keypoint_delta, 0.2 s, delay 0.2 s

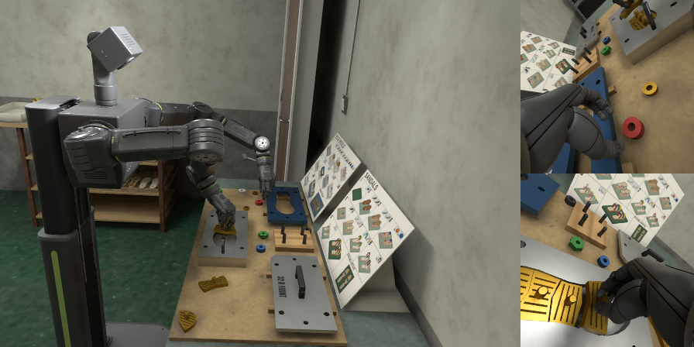R -81 632 1142, -2 100 -1, 92 1 -39, 4, tips 13 30 104, 20 46 105, 5 47 105, -9 35 47, -18 35 42. L 51 650 1464, 0 100 0, -28 0 96, 38, tips 12 -14 104, 20 -65 105, 5 -65 105, -8 -34 55, -18 -33 50. Base. Camera 714, 2 36 93, 100 -6 0

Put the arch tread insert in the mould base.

R493514499516501497508500501t501510496i498494498m501494497r500500500l500500500 L500500500502500496499500505t500500500i500500500m500500500r500500500l500500500 B500500500
